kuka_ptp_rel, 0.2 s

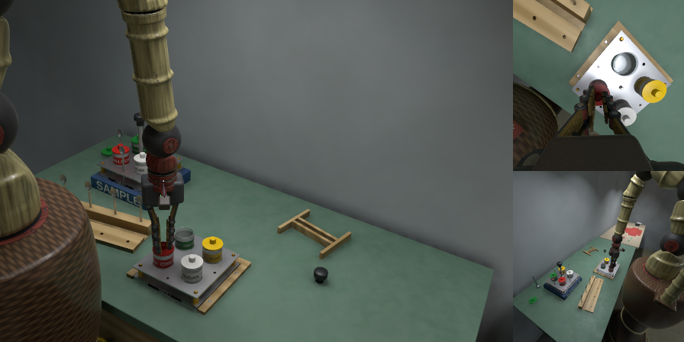R joints 12 9 52 112 1 7 -68, 369 -73 108, 1 0 -100, 81 -59 0, 13. Torso joints 387. Base. Camera -297 -838 896, 69 52 -50, 64 -77 8

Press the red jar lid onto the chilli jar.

PTP_REL {A1 -0.10, A2 0.87, A3 0.34, A4 -0.59, A5 -0.05, A6 -0.54, A7 0.16}
GRIP(0.8)
